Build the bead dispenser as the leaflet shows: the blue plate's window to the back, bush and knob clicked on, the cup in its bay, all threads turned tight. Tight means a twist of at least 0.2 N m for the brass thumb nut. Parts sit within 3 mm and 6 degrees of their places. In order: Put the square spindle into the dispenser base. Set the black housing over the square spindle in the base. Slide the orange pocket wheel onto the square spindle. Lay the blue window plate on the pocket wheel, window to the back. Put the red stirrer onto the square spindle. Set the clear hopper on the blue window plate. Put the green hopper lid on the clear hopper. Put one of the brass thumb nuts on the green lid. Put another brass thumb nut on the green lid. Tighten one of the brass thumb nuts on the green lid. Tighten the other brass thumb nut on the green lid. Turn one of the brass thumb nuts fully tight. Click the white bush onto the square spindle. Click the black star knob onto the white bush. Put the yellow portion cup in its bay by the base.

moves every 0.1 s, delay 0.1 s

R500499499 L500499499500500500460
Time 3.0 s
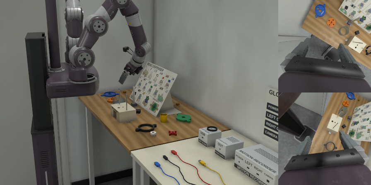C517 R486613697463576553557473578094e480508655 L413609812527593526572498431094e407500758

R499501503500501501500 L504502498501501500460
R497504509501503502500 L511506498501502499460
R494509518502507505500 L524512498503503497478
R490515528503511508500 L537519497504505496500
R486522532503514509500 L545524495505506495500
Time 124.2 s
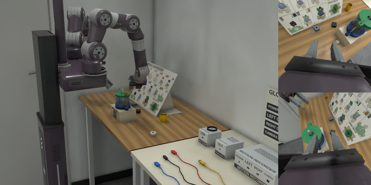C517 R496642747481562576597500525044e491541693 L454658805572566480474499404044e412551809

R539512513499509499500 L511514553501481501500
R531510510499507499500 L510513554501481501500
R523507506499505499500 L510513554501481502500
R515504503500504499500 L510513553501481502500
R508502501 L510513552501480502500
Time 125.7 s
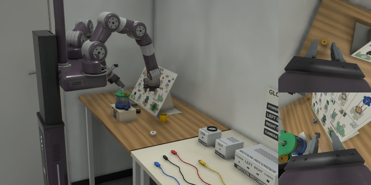C517 R520649756494564576600500508044e498549696 L470678878557572539557499418044e426578820

hold
hold
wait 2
L499498499
L499497499
hold
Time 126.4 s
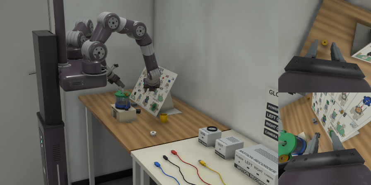C517 R520649756494564576600500508044e498549696 L470678879557572540558500418044e426578819

hold
hold
L504502501
L509506504
L514512506
L516517508
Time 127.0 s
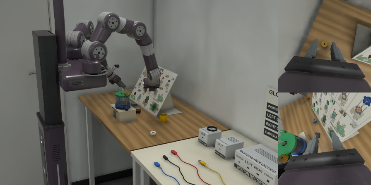C517 R520649756494564576600500508044e498549696 L472680880557572540558500418044e427580820

L511519505500500500500
L505516502
L501511500
L500507499
hold
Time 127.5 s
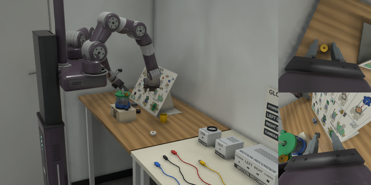C517 R520649756494564576600500508044e498549696 L477689882557572539557500418044e430591820

hold
hold
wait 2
L499499498500500500460
L499499498500500500460
L500498498500500500468
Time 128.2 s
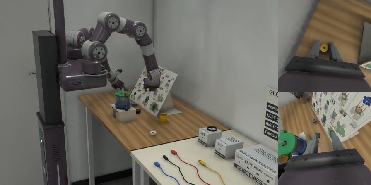C517 R520649756494564576600500508044e498549696 L477690882557572540558500418025e430593820

L500498499
L500494498
L499487497500501500500
L500481492500503500500
L500478482500505500500
L500477469500509500500
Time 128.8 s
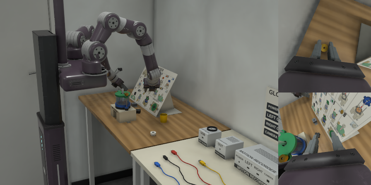C517 R520649756494564576600500508044e498549696 L477686881557572539556500417024e430588820

L500477456500513500500
L500478448499516500500
L500478445499517499500
L500478444499517499500
L500479444499517500500
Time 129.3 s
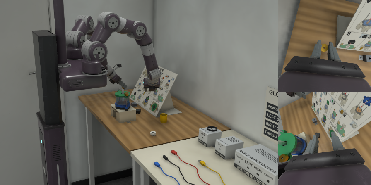C517 R520649756494564576600500508044e498549696 L476674859564572526537501407024e429570815

L500479444499518500500
L500478444499518499500
L500478444499517499500
L499478444499517500500
L499478444499518500500
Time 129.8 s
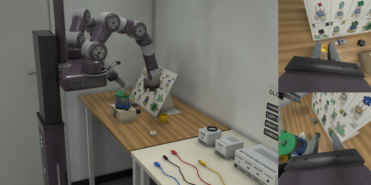C517 R520649756494564576600500508044e498549696 L476663830569572505507500400024e428555808

L498478444499518499500
L498478444499517499500
L498479444499517500500
L498479444499517500500
L498478444499518499500
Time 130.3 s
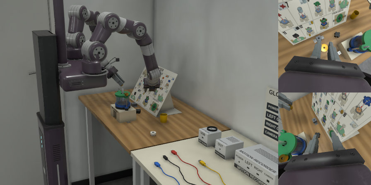C517 R520649756494564576600500508044e498549696 L475652801567573485477500403024e429542798

L498479445499517499500
L497480447499516499500
L497485453499515500500
L497494461499512500500
L498501472499509499500
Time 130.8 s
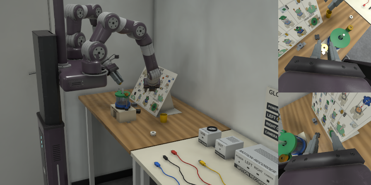C517 R520649756494564576600500508044e498549696 L474642774560573466450500413024e432532786

L499505484499505499500
L499505492500503500500
hold
hold
L499499499
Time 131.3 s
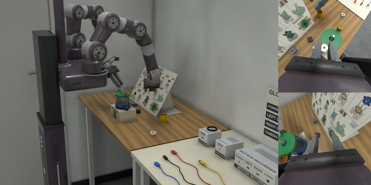C517 R520649756494564576600500508044e498549696 L473644765557572460443500418024e435533783

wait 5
L499500500
L499501500500500499500
L499502500
L499503500
L499503499
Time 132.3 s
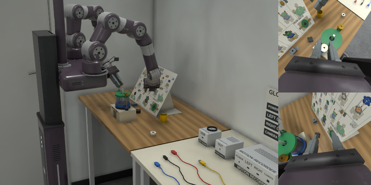C517 R520649756494564576600500508044e498549696 L473645766557572460443500418024e435534784

L499503499
L499504499
L499504499
hold
L499500499
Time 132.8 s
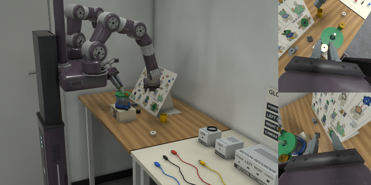C517 R520649756494564576600500508044e498549696 L473647766557572460443500418024e436537785

hold
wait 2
L499502500
L499504500
L499504499
L499503499
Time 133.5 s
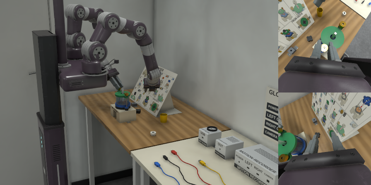C517 R520649756494564576600500508044e498549696 L473649766557571460443500418024e436538785

L499501500
hold
hold
hold
hold
L499501500500500500520
